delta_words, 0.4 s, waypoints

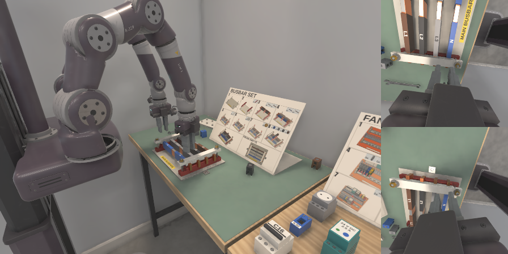R -28 384 722, 0 100 0, -62 0 -79, 21. L -157 384 932, 1 100 0, -87 1 -49, 21. Base. Camera 1361, -2 38 92, 100 6 0

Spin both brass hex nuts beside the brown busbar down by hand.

R right 20 away 13 ccw 50 L right 20 down 1 away 13 ccw 51 B500500500
